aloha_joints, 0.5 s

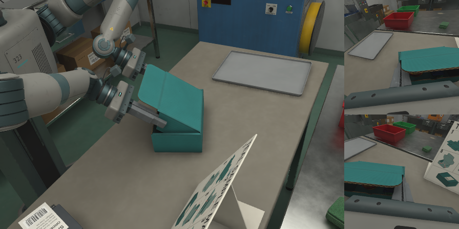R joints 116 32 -123 139 -145 76 -63, 608 -119 971, 80 10 -59, 11 -99 -2, 2. L joints 119 16 -123 138 48 -88 137, 581 92 970, 80 10 -59, 14 -99 2, 2. Torso joints 620. Base. Camera 859 -786 1580, -24 73 -64, 97 23 -10
[2.080, 0.273, -2.154, 2.404, 0.845, -1.542, 2.398, 0.01, 2.022, 0.554, -2.151, 2.425, -2.538, 1.331, -1.104, 0.01, 0.620, 0.000, 0.000, 0.000]

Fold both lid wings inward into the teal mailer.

[1.968, 0.155, -2.259, 2.453, 0.636, -1.795, 2.583, 0.00, 2.018, 0.416, -2.388, 2.488, -2.856, 1.497, -0.802, 0.00, 0.620, 0.000, 0.000, 0.001]
